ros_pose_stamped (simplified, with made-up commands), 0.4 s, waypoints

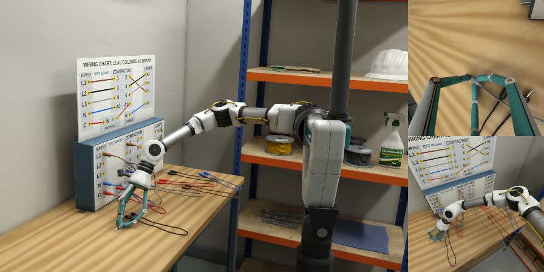R 678 -43 861, 25 52 -82, -36 -74 -57, 15, tips 0 -20 199, 10 2 196, -10 2 196. Base. Camera 270 1229 1525, 10 -97 -24, -99 -11 5
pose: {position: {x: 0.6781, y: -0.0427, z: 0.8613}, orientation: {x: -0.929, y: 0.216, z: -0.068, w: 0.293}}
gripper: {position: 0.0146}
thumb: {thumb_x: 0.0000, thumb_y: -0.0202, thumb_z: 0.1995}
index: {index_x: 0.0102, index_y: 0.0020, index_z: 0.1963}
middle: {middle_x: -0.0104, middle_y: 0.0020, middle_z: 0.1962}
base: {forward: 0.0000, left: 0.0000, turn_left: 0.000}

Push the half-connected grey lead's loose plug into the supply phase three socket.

pose: {position: {x: 0.6782, y: -0.0427, z: 0.8614}, orientation: {x: -0.929, y: 0.216, z: -0.068, w: 0.293}}
gripper: {position: 0.0000}
thumb: {thumb_x: 0.0000, thumb_y: -0.0197, thumb_z: 0.1993}
index: {index_x: -0.0057, index_y: 0.0002, index_z: 0.1913}
middle: {middle_x: 0.0048, middle_y: 0.0012, middle_z: 0.1914}
base: {forward: 0.0002, left: -0.0001, turn_left: 0.000}
